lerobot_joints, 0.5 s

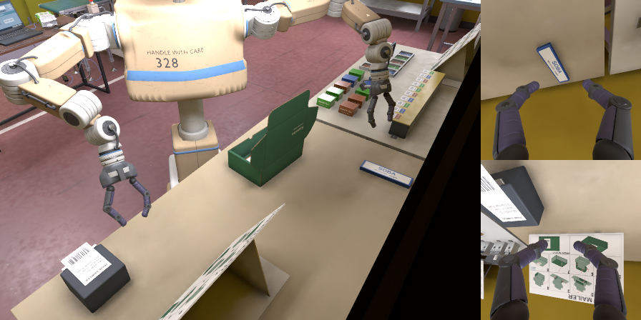R joints 84 38 -95 98 -52 -28 23, 533 -201 157, 56 18 -81, -43 90 -9, 42, tips 0 -30 146, 0 29 147. L joints 60 108 -78 97 -47 6 14, 278 663 172, 41 8 -91, -34 94 -8, 71, tips 0 44 146, 0 -44 147. Torso joints 606. Base. Camera 1161 -44 831, -75 16 -64, 21 98 -1
{"right_j1.pos": 83.9, "right_j2.pos": 37.8, "right_j3.pos": -95.0, "right_j4.pos": 97.8, "right_j5.pos": -51.8, "right_j6.pos": -28.3, "right_j7.pos": 23.0, "right_grip.pos": 33, "right_thumb_x.pos": 0.0, "right_thumb_y.pos": -29.7, "right_thumb_z.pos": 145.6, "right_index_x.pos": 0.0, "right_index_y.pos": 28.7, "right_index_z.pos": 146.7, "left_j1.pos": 60.2, "left_j2.pos": 108.2, "left_j3.pos": -77.9, "left_j4.pos": 97.0, "left_j5.pos": -47.2, "left_j6.pos": 5.7, "left_j7.pos": 14.3, "left_grip.pos": 57, "left_thumb_x.pos": 0.0, "left_thumb_y.pos": 44.0, "left_thumb_z.pos": 145.7, "left_index_x.pos": 0.0, "left_index_y.pos": -43.9, "left_index_z.pos": 146.8, "t1.pos": 606.3, "forward.pos": 0.0, "left.pos": 0.0, "turn_left.pos": 0.0}

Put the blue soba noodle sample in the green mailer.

{"right_j1.pos": 83.9, "right_j2.pos": 37.8, "right_j3.pos": -95.0, "right_j4.pos": 97.7, "right_j5.pos": -51.7, "right_j6.pos": -28.2, "right_j7.pos": 23.0, "right_grip.pos": 33, "right_thumb_x.pos": 0.0, "right_thumb_y.pos": -29.6, "right_thumb_z.pos": 145.6, "right_index_x.pos": 0.0, "right_index_y.pos": 28.9, "right_index_z.pos": 146.5, "left_j1.pos": 59.6, "left_j2.pos": 97.5, "left_j3.pos": -75.8, "left_j4.pos": 101.5, "left_j5.pos": -55.2, "left_j6.pos": -12.7, "left_j7.pos": 38.7, "left_grip.pos": 57, "left_thumb_x.pos": 0.0, "left_thumb_y.pos": 44.2, "left_thumb_z.pos": 145.7, "left_index_x.pos": 0.0, "left_index_y.pos": -44.2, "left_index_z.pos": 146.8, "t1.pos": 606.3, "forward.pos": 0.0, "left.pos": -0.2, "turn_left.pos": 0.0}
